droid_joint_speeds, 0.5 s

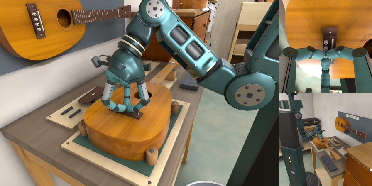R joints 38 6 125 34 -99 143, 390 -155 91, 5 2 -100, -97 -26 -6, 6, tips 0 -12 136, 10 6 137, -9 5 137. Torso joints 745. Base. Camera 457 192 343, -25 -83 -50, -95 30 -2

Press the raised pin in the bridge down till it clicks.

[0.00, 0.00, 0.00, 0.00, 0.00, 0.00, 0.89, 0.000, -0.006, 0.000, 0.007, 0.004, -0.001, -0.012, 0.006, -0.002, 0.000, 0.000, 0.000, 0.000]
